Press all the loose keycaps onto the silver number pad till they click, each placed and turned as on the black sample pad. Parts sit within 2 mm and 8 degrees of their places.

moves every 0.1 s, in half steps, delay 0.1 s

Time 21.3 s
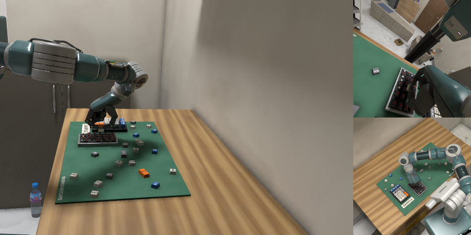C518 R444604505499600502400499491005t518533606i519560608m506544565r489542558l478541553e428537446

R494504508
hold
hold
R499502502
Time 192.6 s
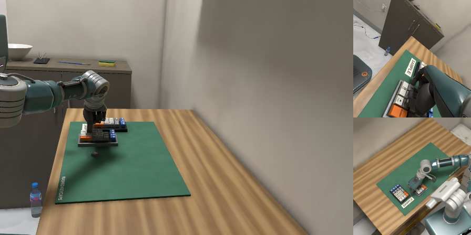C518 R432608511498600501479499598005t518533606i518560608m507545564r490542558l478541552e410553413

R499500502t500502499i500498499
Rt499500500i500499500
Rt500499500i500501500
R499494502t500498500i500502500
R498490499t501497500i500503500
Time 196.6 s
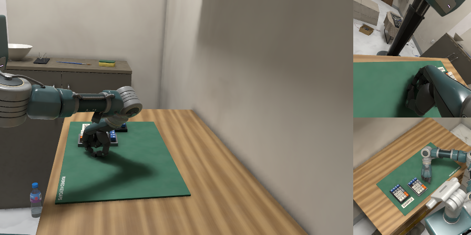C518 R445615479498600499414499552008t517531606i518564608m506543574r490540566l479539560e411553416

hold
hold
Rt500505500i500495500
hold
hold
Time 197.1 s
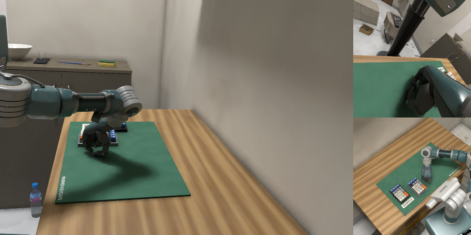C518 R445614478498600499414499552007t517531606i518563608m506543574r490540566l479539560e411553415

Rt500499500i500499500
Rt501500498i501497498m500500499r500500499l500500499
Rt501501498i501496498m500500497r500500497l501500497
R499494502t501503498i501495498
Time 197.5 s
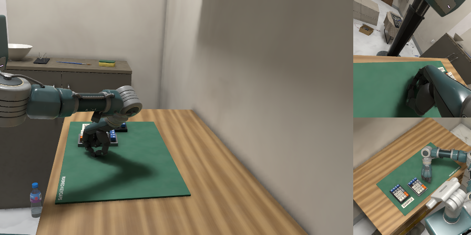C518 R445614478498600499414499552004t517533607i518561608m506543574r490540565l479539560e411553415

R498482503t500504499m500500497r500500497
R497472513501506498500m500500497r500500497l500500497
R498470532500518500500m500500497
R500472564500538500500t500504498m500500497r500500497e506488505
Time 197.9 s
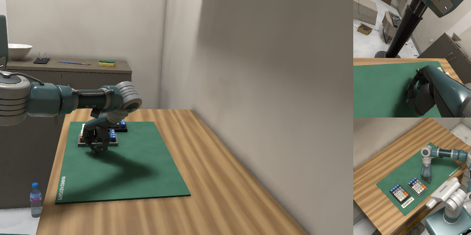C518 R445610480499600500416499555004t518533607i518560608m506543569r490540561l479539556e411552415

R502474601500560500500m500500497r500501498l501501498
R501476621498574499500
R502480626500576500500m500501498r500501498
R501488608501566498500m500501498r500501499l500501499
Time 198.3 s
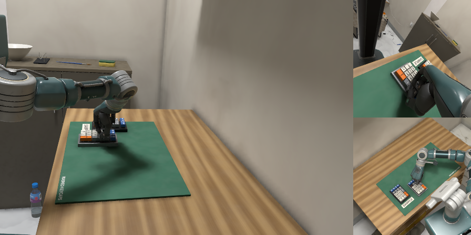C518 R446605501498600499448500585004t518533607i518560608m506544566r490541559l479540554e414551418

R499502576503546500500e510500516
R498510542503526500500
hold
R496502505
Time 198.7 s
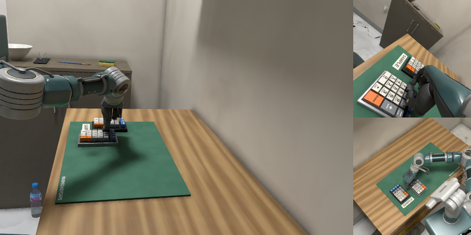C518 R446606515498600500475500597005t518533607i518560608m506544564r490542558l479541553e416551422

hold
hold
R499506502498504499500
R500512500498506499500
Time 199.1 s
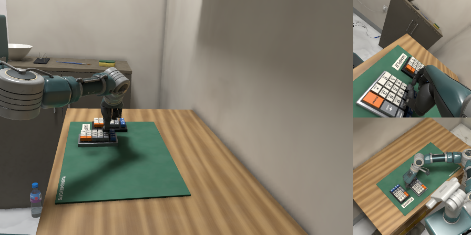C518 R446606515498600500475499597005t518533607i518560608m506544564r490542558l479541553e416551422

R499514502
R499510502501502498500
R499506502
R497502500
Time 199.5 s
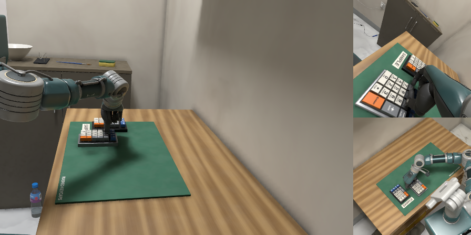C518 R446609515499600500478499598005t518533607i518560608m506544564r490542558l479541553e416552422

hold
hold
Rt500503498i500497499r500501499
R499500502t500501500i500499500r500501500
R499498502t500499500i500501500r500499500
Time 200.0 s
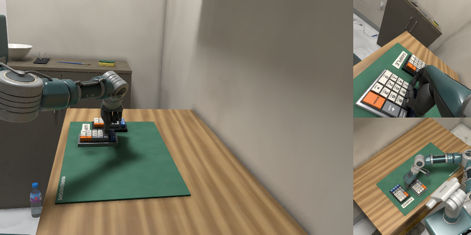C518 R446609515499600500478499598005t518533607i518560608m506544564r490542558l479541553e416553421

R499494502t500498500r500499500
R497490500t500497501i500503500
R500488497497500500500t500498500i500503500m500499504r500500502l500499502
R505490484491500498500m500500506r500500504
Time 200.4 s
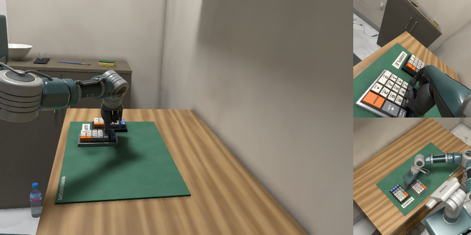C518 R446608515499600500478499598006t518531607i518560608m506544564r490541558l479541553e416552421

R510496475485500496500t500500499m500499507r500499503l500499505
R505498481487500497500m500500506
Rr500500502l500500504
Rr500500502
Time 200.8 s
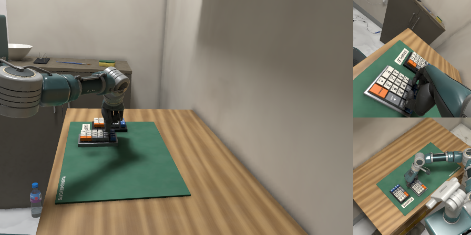C518 R448607510500600493478507597008t518530606i518563608m506543572r490540561l478539557e416550421

R499500502m500500501
R499502502r500500502
R499514502
R499526502r500500502
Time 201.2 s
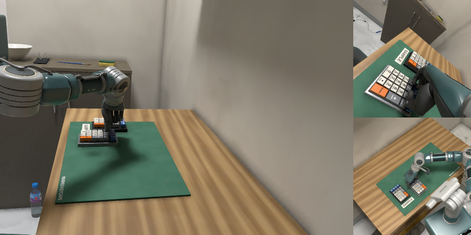C518 R448607510500600492478508597008t518530606i518563608m506543574r490540564l478539559e416550421

R497520500
Ri499502501
R498512499i499502502
Ri499503503
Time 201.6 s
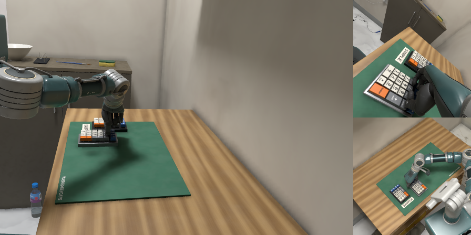C518 R448609511500600493478507597008t518530606i519562606m506543574r490540565l478539559e416551421

R498508499t500497500i498507504
R498490499t499491500i497514504
R496468499498502499500t499490501i496520503e501478493
R486448499501512498500t499491502i497516501
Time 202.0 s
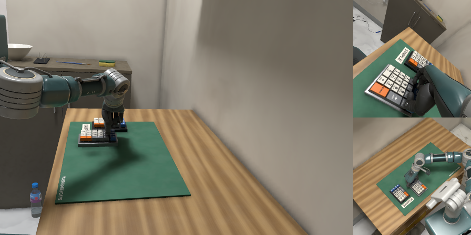C518 R448608510500600492478507597018t517525606i517571609m506543574r490540565l478539559e416551421

R474438494501526498500t499496500i499503499
R453432488504546498500i500496499
R438424484507564498500i501495499
R431414484508572499500
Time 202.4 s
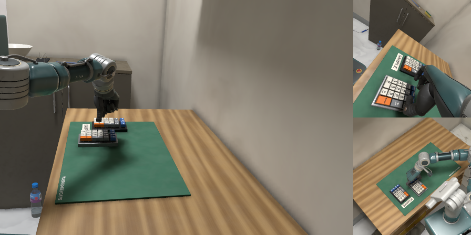C518 R441594508500600495503505600027t516519607i516577608m506543574r490540565l478539559e412544414

R434414486509568502500i500499500
R451434491506552502500i500499500
R468458495503532502500e484474482
R486480499502516501500
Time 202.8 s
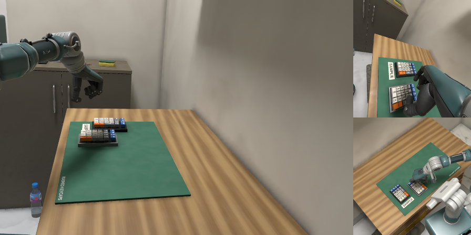C518 R430580505499600500542501591026t516519606i516576608m506543574r490540565l478539559e403536403

hold
hold
hold
hold
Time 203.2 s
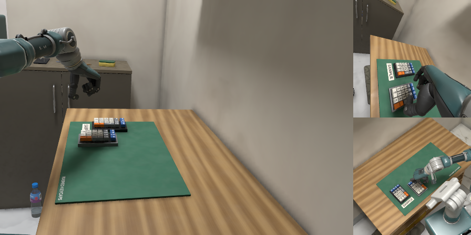C518 R429577505498600501548500588026t516519606i516575608m506543574r490540565l478539559e402534402

hold
hold
hold
hold
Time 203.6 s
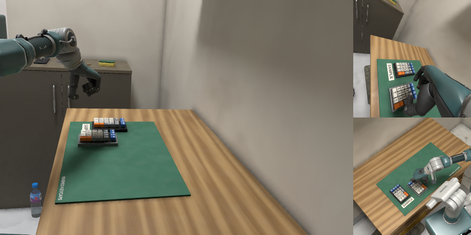C518 R429577505498600500548500588026t516519606i516575608m506543574r490540565l478539559e403534403

hold
hold
hold
hold
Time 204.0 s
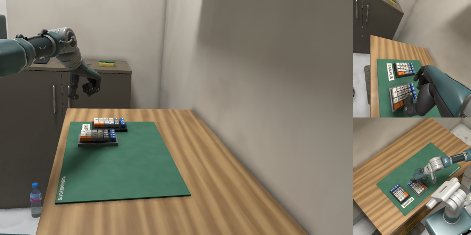C518 R429577505498600500548500588026t516519606i516575608m506543574r490540565l478539559e403534403

done
